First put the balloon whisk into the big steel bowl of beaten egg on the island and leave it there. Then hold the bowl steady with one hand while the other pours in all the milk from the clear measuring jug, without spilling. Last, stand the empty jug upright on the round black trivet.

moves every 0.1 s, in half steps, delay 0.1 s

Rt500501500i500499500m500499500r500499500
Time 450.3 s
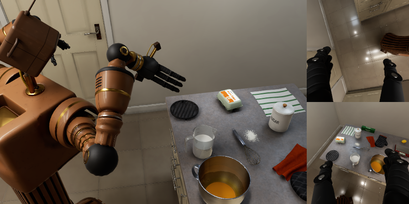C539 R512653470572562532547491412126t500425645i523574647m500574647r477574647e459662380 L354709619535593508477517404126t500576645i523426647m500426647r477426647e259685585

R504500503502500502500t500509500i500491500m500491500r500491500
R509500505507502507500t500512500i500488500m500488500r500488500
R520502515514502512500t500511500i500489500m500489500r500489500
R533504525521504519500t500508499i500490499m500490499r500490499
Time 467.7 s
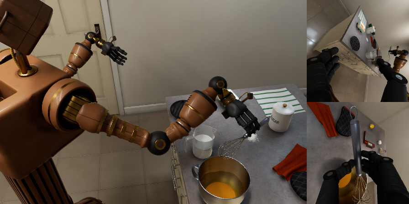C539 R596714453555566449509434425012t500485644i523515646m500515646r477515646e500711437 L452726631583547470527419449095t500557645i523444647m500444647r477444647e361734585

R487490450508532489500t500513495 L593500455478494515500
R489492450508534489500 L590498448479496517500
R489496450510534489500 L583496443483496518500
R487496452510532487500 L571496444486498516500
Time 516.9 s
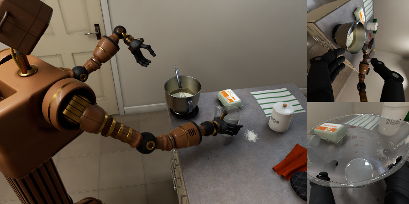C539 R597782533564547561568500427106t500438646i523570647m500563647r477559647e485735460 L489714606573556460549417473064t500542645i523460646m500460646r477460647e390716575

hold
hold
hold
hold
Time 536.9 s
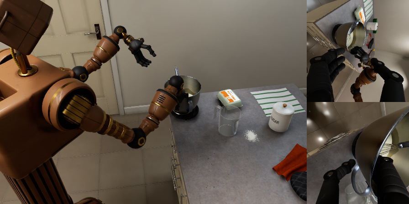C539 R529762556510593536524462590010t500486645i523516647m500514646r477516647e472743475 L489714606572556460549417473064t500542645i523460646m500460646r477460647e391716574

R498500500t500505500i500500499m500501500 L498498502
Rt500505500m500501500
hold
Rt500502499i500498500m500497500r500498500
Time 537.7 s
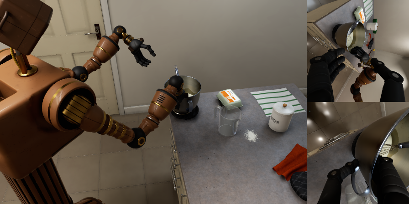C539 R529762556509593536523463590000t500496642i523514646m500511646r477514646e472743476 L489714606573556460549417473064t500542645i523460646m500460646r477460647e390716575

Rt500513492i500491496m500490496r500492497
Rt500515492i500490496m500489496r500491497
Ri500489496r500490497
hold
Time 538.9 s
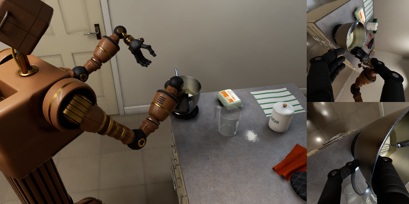C539 R529760556511591540523458588000t500496643i523513646m500510646r477514646e473744473 L489715606572556460549417473064t500542645i523460646m500460646r477460647e391716574

R497452495510500497500
R497448495511500495500
R497446495511500495500
R496444497513500496500i500488495m500488494r500488495
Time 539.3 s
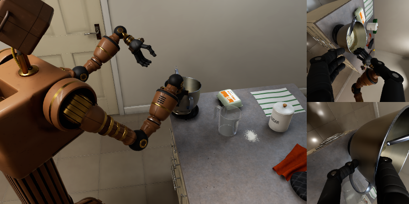C539 R529753556511589544523455586000t500492644i523512646m500509646r477512646e475742471 L489715606572556460550417473064t500542645i523460646m500460646r477460647e390716574

R496446497t500528484i500490496m500490495r500490496
R496450497513500496500t500529483i500488496m500489495r500489496
R496462497513500496500
R496472497
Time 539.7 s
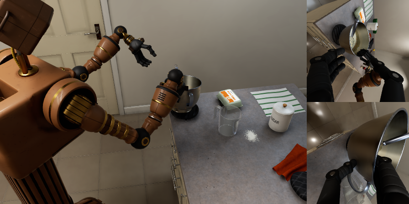C539 R529745555512589545522454586001t500489645i523511645m500508645r477511645e477740472 L490715606572556460549417473064t500542645i523460646m500460646r477460647e391716574

R497480495
hold
R494486497515500496500 L492496499
R494488497517500494500
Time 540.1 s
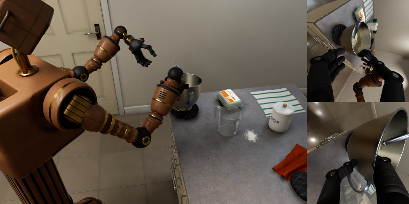C539 R529744555512588545522453585001t500489645i523511646m500508645r477511645e478740472 L490715606572556460549417473064t500542645i523460646m500460646r477460647e390716575

R494486497517500494500
R496486497517500496500
R496486497515500496500
hold
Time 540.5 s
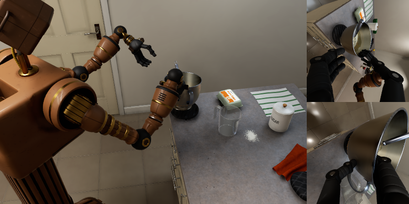C539 R529744556512586549522450584001t500489645i523511646m500507645r477511645e478740470 L489715607572556460549417473064t500542645i523460646m500460646r477460647e390716575

hold
hold
R495486495513500496500
R493484493 L495494493
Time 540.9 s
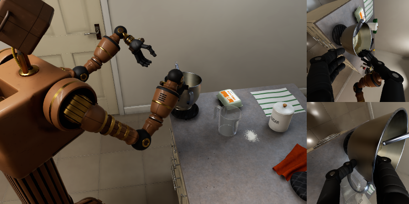C539 R529744555513586549522449583001t500489645i523511646m500507645r477511645e478740469 L490715606572556460549417473064t500542645i523460646m500460646r477460647e391716574

R493484495 L494494497
L494496499
hold
hold
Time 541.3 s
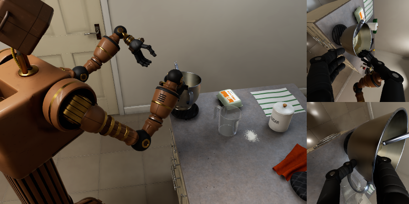C539 R529743555513586549522449583001t500489645i523511646m500507645r477511645e478740469 L489715606572556460549417473064t500542645i523460646m500460646r477460647e390716575

R496486497
hold
R495486493
hold
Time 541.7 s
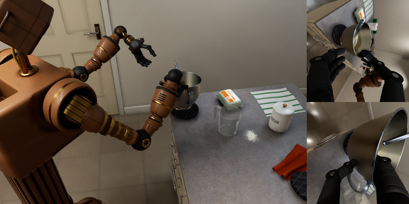C539 R529743556513586549522449583001t500489645i523511646m500507645r477511645e478740469 L489715606572556460549417473064t500542645i523460646m500460646r477460647e390716575

R497488495
hold
R496486497
hold
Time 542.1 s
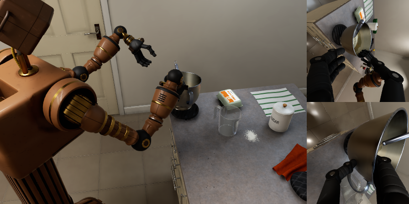C539 R529743555513586549522449583001t500489645i523511646m500507645r477511645e478740469 L489715606572556460549417473064t500542645i523460646m500460646r477460647e391716574

hold
hold
hold
hold
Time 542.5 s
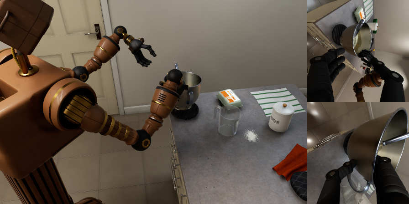C539 R529743555513586549522449583001t500489645i523511646m500507645r477511645e478740469 L490715606572556460549417473064t500542645i523460646m500460646r477460647e391716575

Ri500488494m500490495r500489495
L494494497
hold
hold
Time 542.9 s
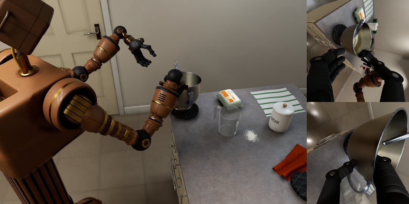C539 R528743555513586549522449583001t500489645i523511645m500507645r477511645e478740469 L489714606572556460549417473064t500542645i523460646m500460646r477460647e390716575

hold
hold
L497496495
L495496495
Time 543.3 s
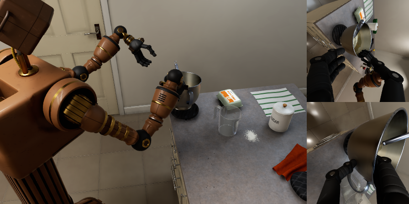C539 R529743555513586549522449583001t500489645i523511645m500507645r477511645e478740469 L490715607572556460550417473064t500542645i523460646m500460646r477460647e391716575

hold
R494486497 L492496497
hold
hold
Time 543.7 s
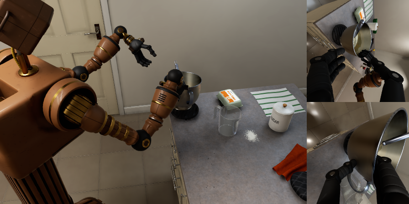C539 R529743555513586549522449583001t500489645i523511645m500507645r477511645e478740469 L490715606572556460549417473064t500542645i523460646m500460646r477460647e390716575

hold
hold
hold
hold
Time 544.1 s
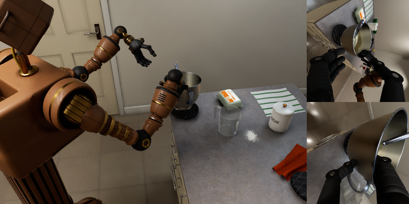C539 R529743555513586549522449583001t500489645i523511645m500507645r477511645e478740469 L490715606572556460549417473064t500542645i523460646m500460646r477460647e390716575

hold
hold
hold
hold
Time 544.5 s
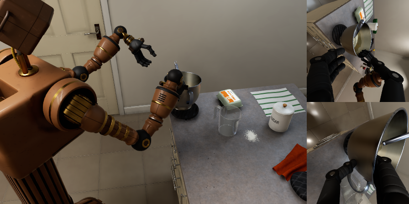C539 R529743555513586549522449583001t500489645i523511645m500507645r477511645e478740469 L489715606572556460549417473064t500542645i523460646m500460646r477460647e390716575

hold
hold
hold
hold
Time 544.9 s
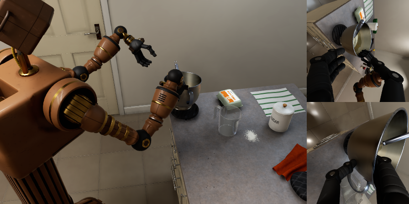C539 R529743555513586549522449583001t500489645i523511645m500507645r477511645e478740469 L490715606572556460549417473064t500542645i523460646m500460646r477460647e391716574

R494486497 L494494497
L494496499
R496488499
R496486499 L494496499
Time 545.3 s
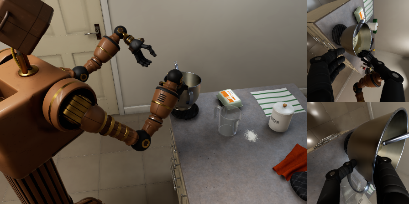C539 R529743555513586549522449583001t500489645i523511645m500507645r477511645e477740469 L490715606572556460549417473064t500542645i523460646m500460646r477460647e390716574

hold
hold
R497488492 L495496493
hold
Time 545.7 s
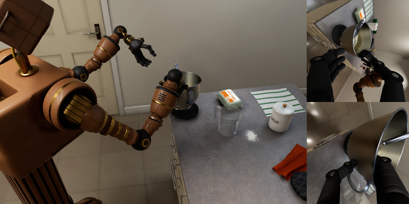C539 R529743556513586549522449583001t500489645i523511645m500507645r477511645e478740469 L489715607572556460549417473064t500542645i523460646m500460646r477460647e390716575

R497486495
hold
hold
hold
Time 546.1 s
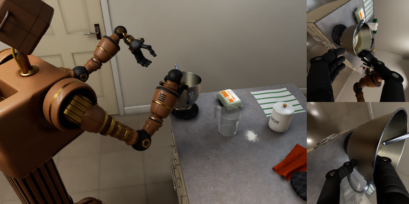C539 R529743555513586549522449583001t500489645i523511645m500507645r477511645e478740469 L490715606572556460549417473064t500542645i523460646m500460646r477460647e390716574

hold
hold
hold
hold
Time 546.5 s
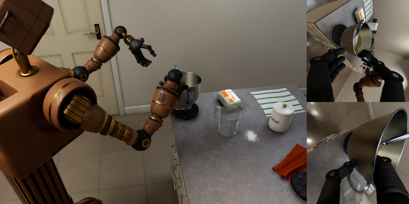C539 R529743555513586549522449583001t500489645i523511645m500507645r477511645e478740469 L489715606572556460549417473064t500542645i523460646m500460646r477460647e390716574

hold
hold
hold
hold
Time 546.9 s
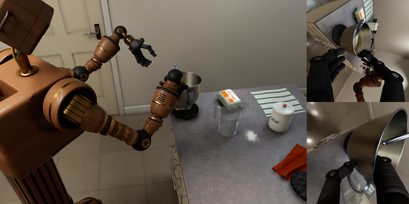C539 R529743555513586549522449583001t500489645i523511645m500507645r477511645e478740469 L490715606572556460549417473064t500542645i523460646m500460646r477460647e391716575

hold
L495494495
R495486495m500491496
hold
